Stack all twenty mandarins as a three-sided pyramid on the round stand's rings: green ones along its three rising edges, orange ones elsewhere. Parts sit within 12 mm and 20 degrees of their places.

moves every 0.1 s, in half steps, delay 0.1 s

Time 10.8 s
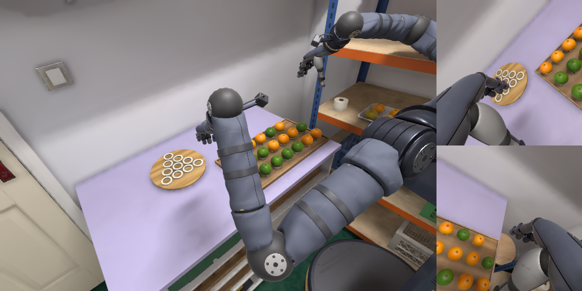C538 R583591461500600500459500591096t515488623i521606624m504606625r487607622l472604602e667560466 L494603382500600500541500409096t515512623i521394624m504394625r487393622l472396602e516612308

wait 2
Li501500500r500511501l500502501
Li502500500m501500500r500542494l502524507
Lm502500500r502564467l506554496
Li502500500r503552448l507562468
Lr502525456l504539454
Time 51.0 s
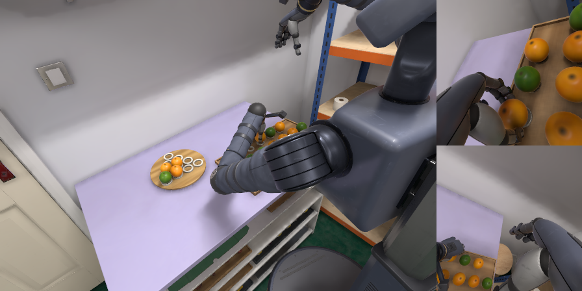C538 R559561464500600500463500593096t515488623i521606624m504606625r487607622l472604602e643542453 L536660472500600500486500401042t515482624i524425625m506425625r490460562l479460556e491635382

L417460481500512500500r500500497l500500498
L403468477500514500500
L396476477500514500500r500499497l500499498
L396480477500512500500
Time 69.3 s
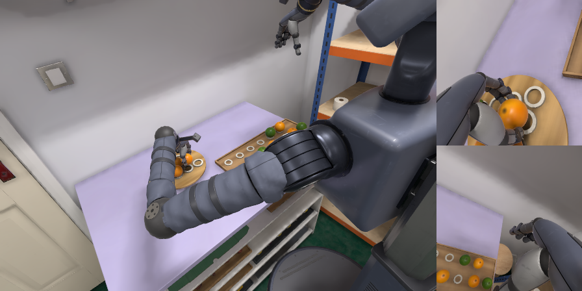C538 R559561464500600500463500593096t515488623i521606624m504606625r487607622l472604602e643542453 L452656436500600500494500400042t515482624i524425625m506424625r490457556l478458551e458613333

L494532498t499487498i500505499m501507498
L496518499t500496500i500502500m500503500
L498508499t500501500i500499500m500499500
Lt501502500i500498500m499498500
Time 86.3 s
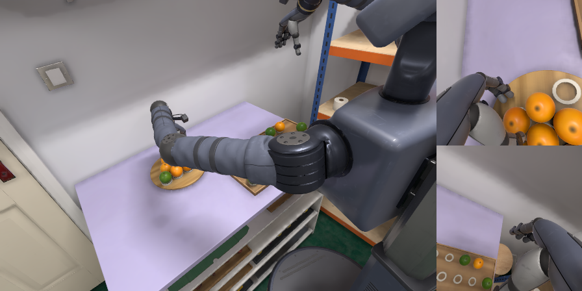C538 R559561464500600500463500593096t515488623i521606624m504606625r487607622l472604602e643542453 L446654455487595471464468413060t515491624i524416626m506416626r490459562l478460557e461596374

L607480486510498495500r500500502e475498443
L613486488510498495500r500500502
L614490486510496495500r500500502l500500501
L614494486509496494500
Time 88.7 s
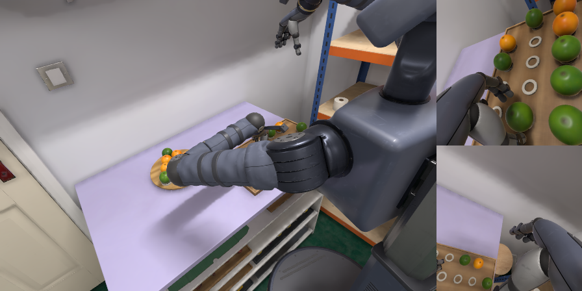C538 R559561464500600500463500593096t515488623i521606624m504606625r487607622l472604602e643542453 L535660446500600500469500405059t515490624i524416626m506416626r490460566l479461560e465612371

L500526500t500489500i500511500m500511500
L500512500t500489500i500512500m500512500
Lt500489500i500511500m500511500
Lt501496500i500499500m500500499
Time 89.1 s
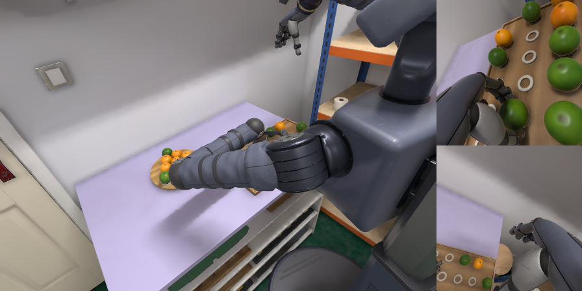C538 R559561464500600500463500593096t515488623i521606624m504606625r487607622l472604602e643542453 L535664446500600500469500405045t515485625i524425626m506424626r490460566l479460560e466613370

Lt501489498i499501499m500503498r500500498l500500498
L499498497t502483496i499504498m500506497r500500497
L498482499t501484497i499506499l501500497
L490464501t501483497i499510499m500511498r500500497
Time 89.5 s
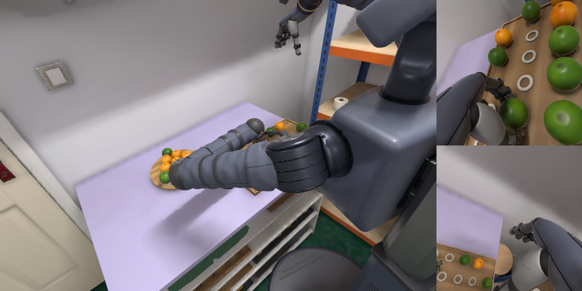C538 R559561464500600500463500593096t515488623i521606624m504606625r487607622l472604602e643542453 L535663446500600500469500405044t516482624i523423625m506423625r490460563l479460558e466613370

L464458500500496500500t500484497r500500497l501500498
L435460498500494500500l500500498
L407468496500492500500t500483497r500500497l500500498
L392476496500490500500e465458441
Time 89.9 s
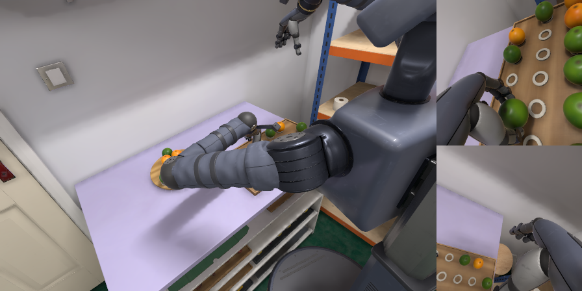C538 R559561464500600500463500593096t515488623i521606624m504606625r487607622l472604602e643542453 L525655446500600500472500404043t515482624i523425626m506425626r491460561l479460555e462608367

L388482496500488500500r500499497l500499498e468460439
L388488496500488500500e476466441
L388490496500488500500
L388492496500490500500r499499498l500499498
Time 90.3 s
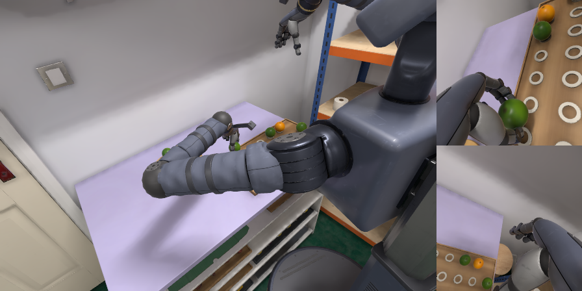C538 R559561464500600500463500593096t515488623i521606624m504606625r487607622l472604602e643542453 L501652445500600500480500402043t515482624i523425626m506425626r491459558l479459553e455600354

L388496496500490500500
L388500496500488500500
L395504496499488502500r500498499
L406504498499490502500
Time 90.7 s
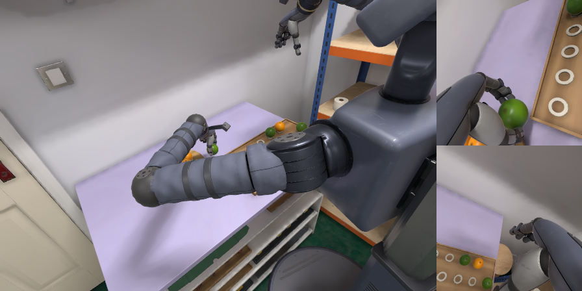C538 R559561464500600500463500593096t515488623i521606624m504606625r487607622l472604602e643542453 L475652444500600500489500401043t515482624i523425626m506425626r490458556l478458551e453596343

L427510498500490500500
L449512498502492501500
L475508498
L493502500
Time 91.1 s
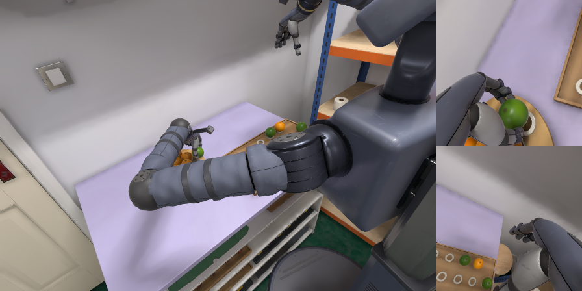C538 R559561464500600500463500593096t515488623i521606624m504606625r487607622l472604602e643542453 L463654444500600500494500400043t515482624i523425626m506425626r490457556l478458551e453595341

hold
hold
L498522499500498500500
L495540497
L493542496
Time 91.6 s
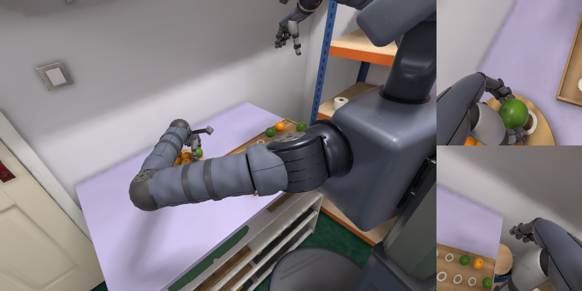C538 R559561464500600500463500593096t515488623i521606624m504606625r487607622l472604602e643542453 L463657444500600500495500400043t515482624i523425626m506425626r490457556l478458551e453597341

L494530498t500487498i500506499m500507498
L497520501t500496500i500502500m500502500
L500510500t500501500i500499500m500499500
Lt500502500i500498500m500498500
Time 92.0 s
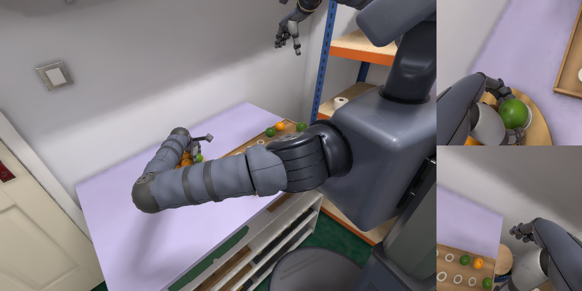C538 R559561464500600500463500593096t515488623i521606624m504606625r487607622l472604602e643542453 L461663444500600500495500400044t515484625i524425626m506424626r490457556l478458551e453598341

L501500498498500499500t500502500i500496500m500497500
L500498500t500503500i500496500m500496500
L500492500t500504500i500495500m500495500r500502504l500501501
L501478498t500503500i500497500r500501504l501502505
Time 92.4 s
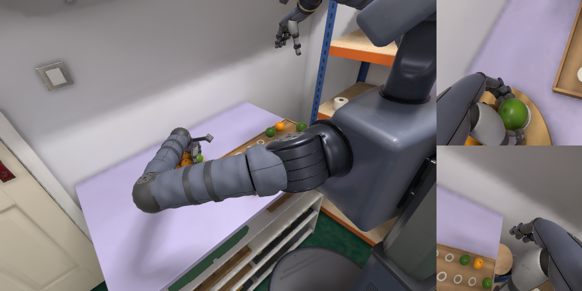C538 R559561464500600500463500593096t515488623i521606624m504606625r487607622l472604602e643542453 L461663443500600499495499400051t515487625i524420626m506420626r490457556l478458551e453598342

L507464497t500501500m500498500r500502507l500501504e494478494
L529458485498500499500l500501503e495478490
L554460473496500499500t500503500i500497500m500498500r500500504l500500502e496484481
L575468463493500500500r500500502e498490482
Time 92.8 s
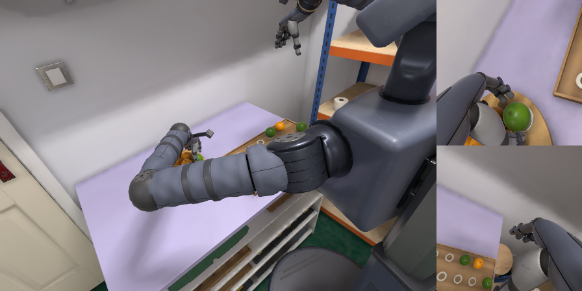C538 R559561464500600500463500593096t515488623i521606624m504606625r487607622l472604602e643542453 L465655441500600499495499400056t515489624i524418626m506417626r490460563l478460556e452594339

L585476458490500501500r500500502l500500502e498490489
L592482455490500501500r500500502
L594486454490500501500r500500502l500500502
L596490453488500500500
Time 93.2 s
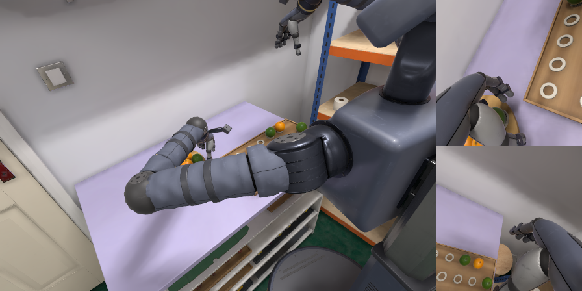C538 R559561464500600500463500593096t515488623i521606624m504606625r487607622l472604602e643542453 L484650432499600493496493400061t515491625i524415626m506416626r490459565l478460558e452593337

L594492454488502500500
L593496453490502501500
L593500453490500501500l501501501
L588502457488500500500
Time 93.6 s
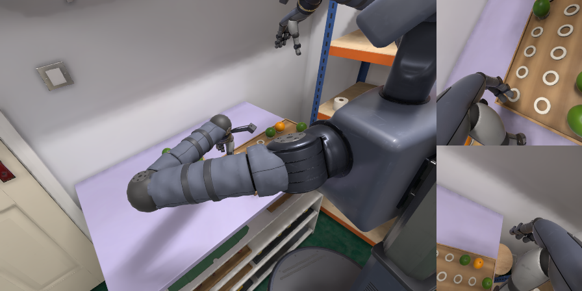C538 R559561464500600500463500593096t515488623i521606624m504606625r487607622l472604602e643542453 L504649421499599485495485401061t515491625i524415626m506416626r490459566l478460559e453596342

L579504463489500498500
L560510470491500499500e508514539
L540514479493500500500
L521510490
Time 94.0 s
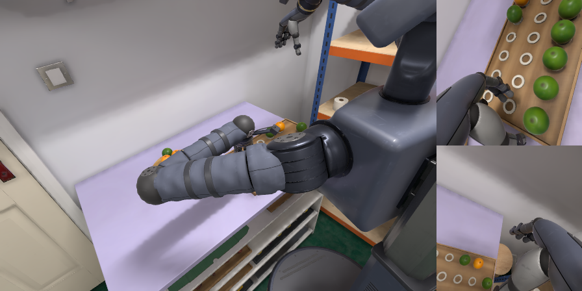C538 R559561464500600500463500593096t515488623i521606624m504606625r487607622l472604602e643542453 L518650414499598479495479402061t515492625i524415626m506416626r490459566l479461560e454599349

hold
hold
hold
L500526493499502502500t501497500i500501500m500502499
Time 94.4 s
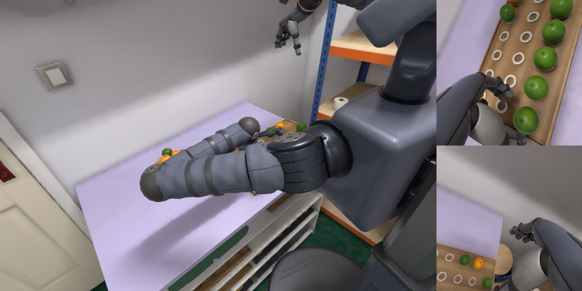C538 R559561464500600500463500593096t515488623i521606624m504606625r487607622l472604602e643542453 L521651413499597478495478403061t515492625i524415626m506416626r490459566l479461560e455600351

L497552486t501492500i500503500m500504499r500500498l500500498
L498558484t500498500i500501500m500502500r500501500l500500499
L499548487t500493500i500504500m500504500r500500498l500500499
L500530493i500507500m500506500r500500501l500500501
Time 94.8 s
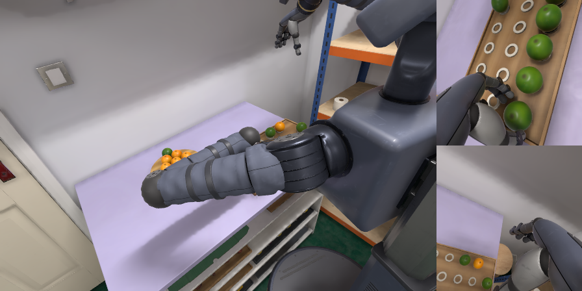C538 R559561464500600500463500593096t515488623i521606624m504606625r487607622l472604602e643542453 L520662410498597477495477403054t515487625i524417626m506419625r490460565l479461559e455604348

L499514497t500489500i500512500m500512500
Lt500498500i500505500m500504500
Lt500494499i500500499m500501499r500500499
Lt501487497i499502499m500502498r500500497l501500497
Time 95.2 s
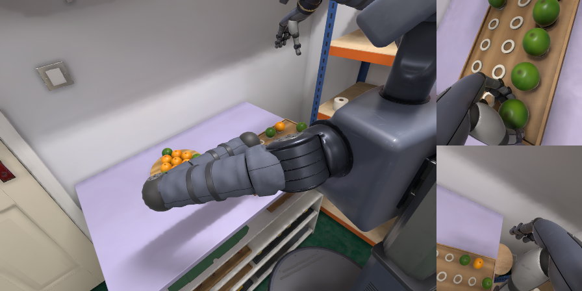C538 R559561464500600500463500593096t515488623i521606624m504606625r487607622l472604602e643542453 L520664410498597477495477403045t515484625i524424626m506424625r490460566l479461559e455605347

L500496500t501483497i499504499m500505498
L498482503i499506499r500500497
L493466507t501484497i499510499m500510498r500500497l501500497
L469460511500504500500
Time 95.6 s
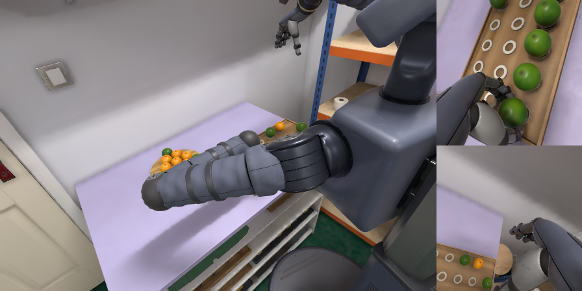C538 R559561464500600500463500593096t515488623i521606624m504606625r487607622l472604602e643542453 L519660410498597477495477403042t515480624i524423625m506423625r490460562l479461556e455603347

L444458513498506499500m500510498r500500497
L419462514498508499500t501484497r500500497l500500498
L405466517501510498500
L399472520501512498500
